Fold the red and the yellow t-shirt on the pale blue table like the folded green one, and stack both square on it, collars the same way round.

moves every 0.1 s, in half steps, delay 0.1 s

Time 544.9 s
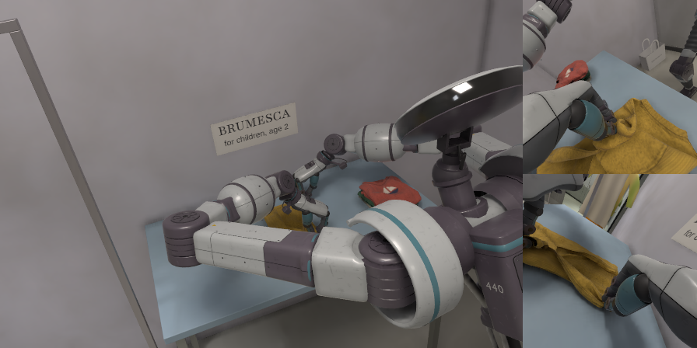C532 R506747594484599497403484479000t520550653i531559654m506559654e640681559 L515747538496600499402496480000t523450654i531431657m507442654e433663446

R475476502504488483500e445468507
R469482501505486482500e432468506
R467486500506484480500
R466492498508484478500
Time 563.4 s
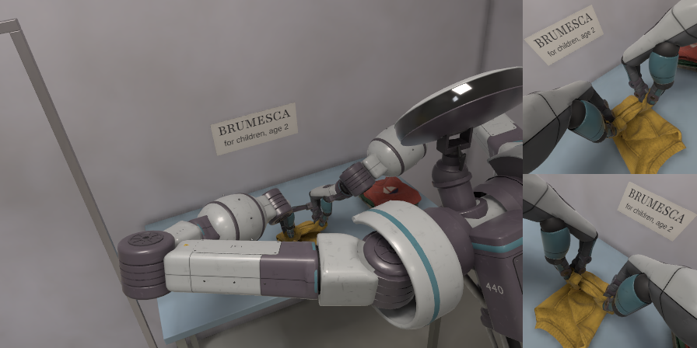C532 R519733534484599499444492583000t522547654i530566656m506563653e644652562 L493732525512599509514508401000t522452654i532434655m507435654e422646407

R506536487 L506536487e498516497
R504538488 L505538490500500500500e497520499
R501526494 L503526493e498510501
R501518497 L501516497
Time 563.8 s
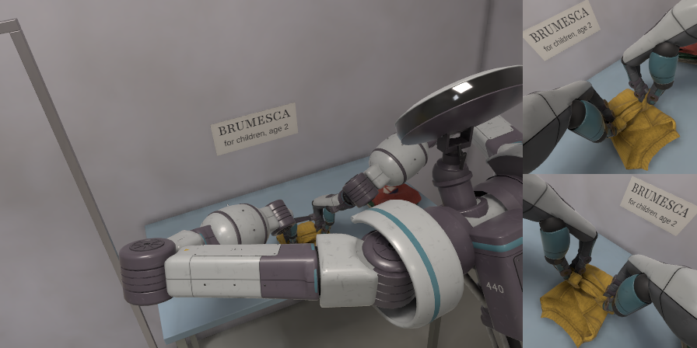C532 R520740531484599499444492582000t522547654i530566656m506563653e644657563 L494739523512599510514508401000t522452654i532434655m507435654e422649406

L500508500
L500502500
hold
hold
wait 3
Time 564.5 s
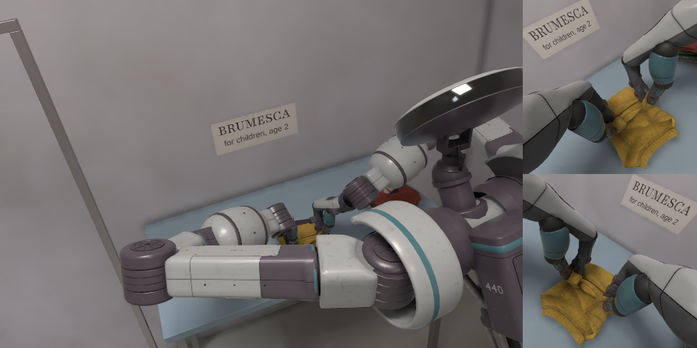C532 R520741531484599499444492583000t522547654i530566656m506563653e643658563 L494740523512599510514508401000t522452654i532434655m507435654e422649407

R502500499499500498500 L502500499497500499500
R501500497495500496500t503527488i499482492m500498497 L502500499494500499500t503474489i497516493m500505497
R500500496492500495500t501504496i500502498m500512500 L502500499492500498500t501497496i498496498m499490499
R500500496492500495500t499483499i501518500m500517500 L501500497490500499500t500518500i499481500m499478501
R501498497492500495500t500478500i501523499m500523502 L501498497490500499500t500523500i499477500m500482500
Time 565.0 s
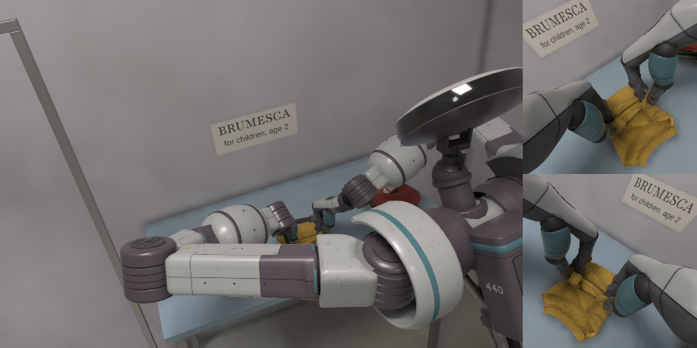C532 R521741530486599495444496583000t521548653i529568655m506569653e643657563 L494740522513599506515504401001t521452652i531432655m506430654e422648409

R499498498492500495500t500476501i501522499m500518502e496482500 L503498498492500498500t500524501i499478500m500483501
R499498498492500495500t500490500i500510499 L503498498492500498500t500510500i499491500m500493500
R500500496491500494500t500498500i500502500m500503500 L502500499490500499500t500502500
R501502494491500494500 L501502497490500499500i500502500
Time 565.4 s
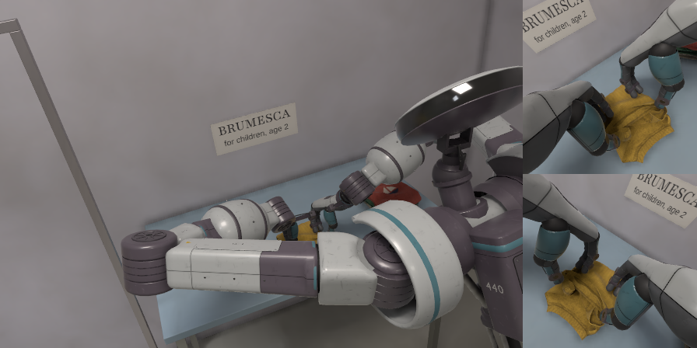C532 R521741530490599490444502583044t521525653i530590654m506590655e642655563 L495740521514599499515497401045t521475653i530409655m506410655e423645411

R501500497492500495500 L502500499490500499500
R501498497492500495500t500501500 L501500497492500498500t500499500
R501498497492500495500 L502498496492500498500
R501500497494498494500 L502500496490500499500
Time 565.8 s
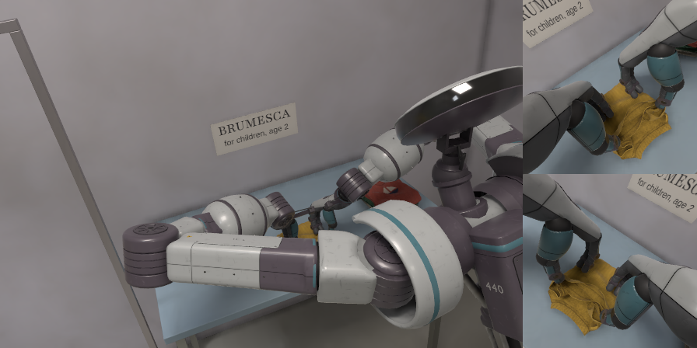C532 R521741529493599484444509582042t521526653i530589655m506589654e642654563 L495740521514599493515491401043t522474653i530411655m506410655e423643413

R501500497494500494500 L502500499490500499500
R501500497491500494500 L502500499490500499500
R499500498492500495500 L502500499492500498500
R499500498 L502500499494500499500
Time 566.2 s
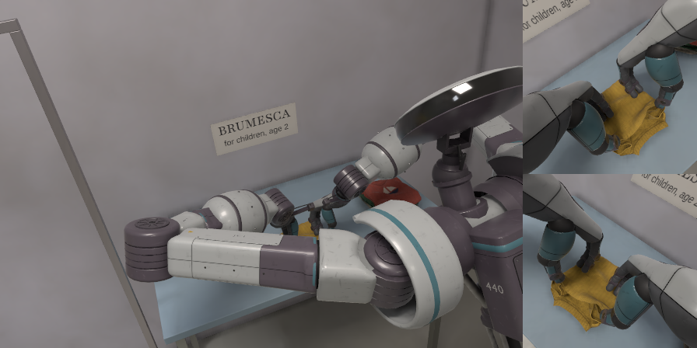C532 R521741528498598479444516582042t521527653i530589655m506589654e641653563 L495740520515598486514484402042t522473653i530411655m506410655e424641416

R500500500499500498500
hold
hold
R501500494 L502500496
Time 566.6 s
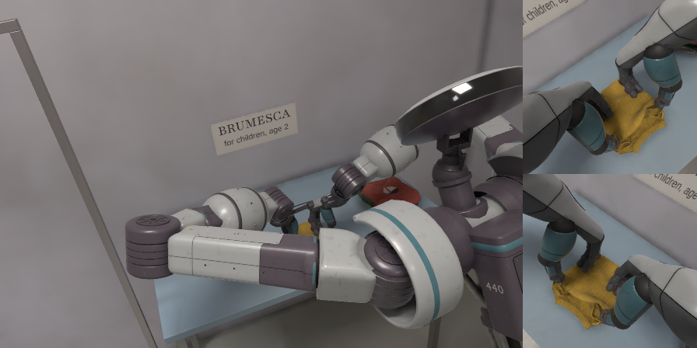C532 R521741528499598478445517581042t521527653i530589655m506589654e641653563 L496740520516598485514482403042t522473653i530411655m506410655e424641417

R502500489497500499500 L505500490497500499500
R505502478496500498500 L510502482494500499500
R506504472496500498500e490500499 L514502474
R509506463496500498500e487502499 L518504465497500499500
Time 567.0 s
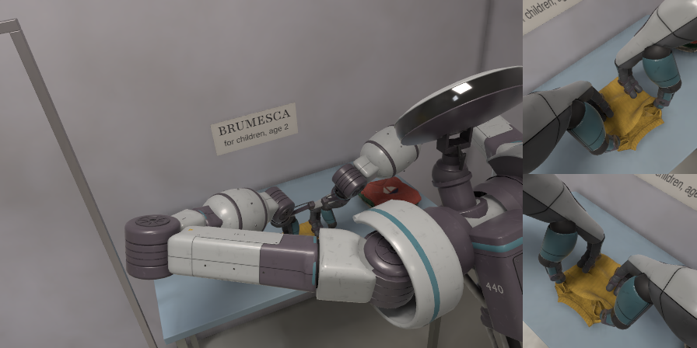C532 R522741525499597477445519581042t521527653i530589655m506589654e640653563 L497740517516597482514480403042t522473653i530411655m506410655e424641416

R511506457e491502501 L518506458497500499500
R511506455 L518506458
R510504460 L515504464e497504481
R507496474 L509494477e497492485
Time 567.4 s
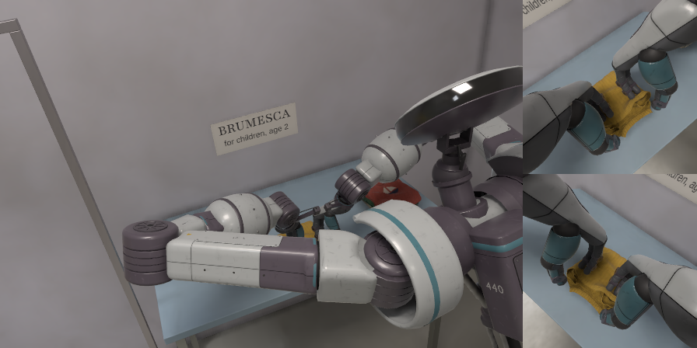C532 R524742516500597476445520581042t521527653i530589655m506589654e638654563 L501741509516597481514479403042t522473653i530411655m506410655e423643412

R504486488 L502486489
R505472497 L500474496
R504464500 L497464499
R503466501 L499466498
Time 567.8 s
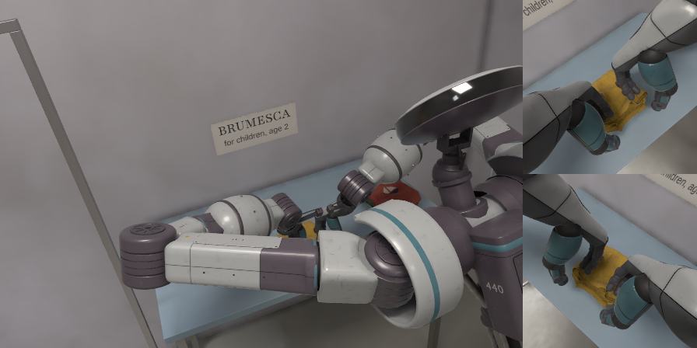C532 R525739514500597475445521581042t521527653i530589655m506589654e639652563 L501738507516597481514479403042t522473653i530411655m506410655e423640409

R500474500 L499474498
R500488500
R500496500 L498496501
hold
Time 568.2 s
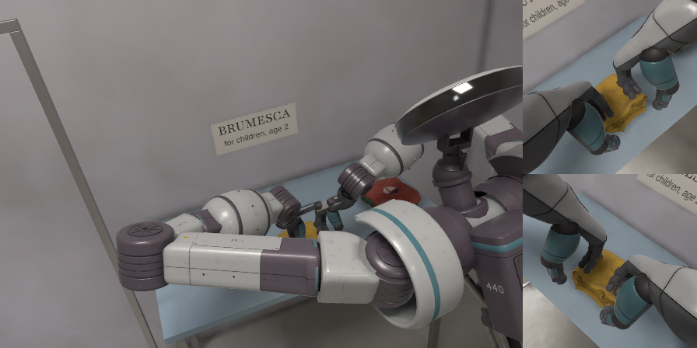C532 R526734514500597475445521581042t521527653i530589655m506589654e639650563 L501733506516597481514479403042t522473653i530411655m506410655e423639408

hold
R497496509t500498500i500502500m500502500e503490501 L497496509500498500500t500501500i500498500m500499500
R491492523500502500500t500496500i500504500m500504500e503486501 L490492521t500504500i500496500m500496500
R483488540498504501500e507488500 L482488538500496500500
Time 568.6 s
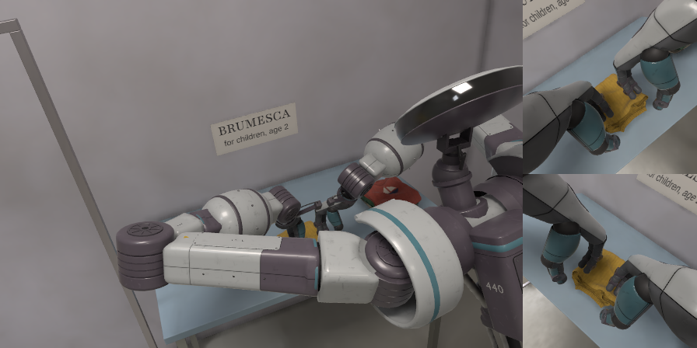C532 R525734515500597475445521581044t521526653i530590655m506590654e639649563 L500733508516597481515479403043t522474653i530410655m506410655e423639409

R476488551498506501500e502492499 L476488551499496498500
R472488563499506503500e504492500 L470488564501494497500
R470490572499506503500e502496499 L467492571502494499500e508488538
R470496574 L467496571502496499500e509490544
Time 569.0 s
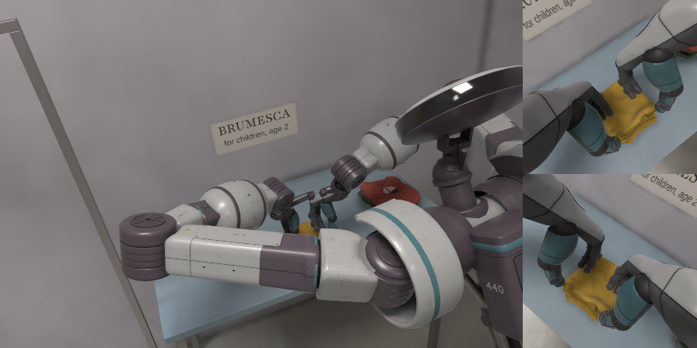C532 R520732526498597474448521583050t521523653i530593655m506593654e640647563 L495730518518597482518478404050t521477653i530407655m506406655e424636415

R470498574 L470500572e509492547
R470508574500502500500 L471508569500498500500e512498547
R470512574 L472514568e511502550
R477526567 L476524558e509510544
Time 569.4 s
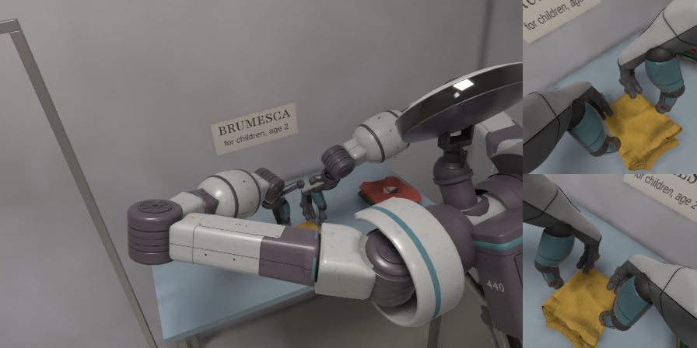C532 R513732541498596474449522583050t521523653i530593655m506593654e638648563 L489731533519596482519478404050t521477653i530407655m506406655e426636425

R476510563 L480510558e509504540
R487520542 L485520536e508508531
R490512528 L489514524e505504518
R496508512 L495508510
